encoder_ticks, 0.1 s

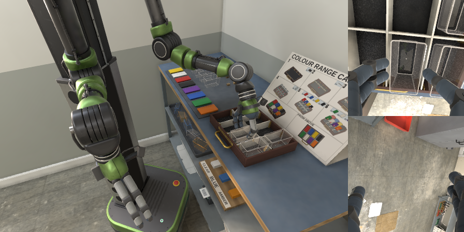R joints 47 -23 126 -2 -109 -13, 294 -427 173, 46 -31 -83, 69 -47 56, 126, tips 0 -75 146, 12 74 147, -12 74 147. L joints -18 8 80 25 -57 138, 531 34 77, -1 1 -100, 61 -79 -2, 52, tips 0 35 145, 12 -34 147, -12 -34 147. Torso joints 816. Base. Camera 513 -628 643, -31 73 -60, 94 33 -9
2580,1789,3481,2031,806,1900,126,0,-75,146,12,74,147,-12,74,147,1843,2139,2958,2336,1401,3614,52,0,35,145,12,-34,147,-12,-34,147,816,0,0,2048

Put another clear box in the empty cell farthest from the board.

2579,1788,3482,2030,806,1900,126,0,-75,146,12,74,147,-12,74,147,1881,2096,3054,2343,1337,3600,53,0,35,145,12,-34,147,-12,-34,147,816,0,0,2048
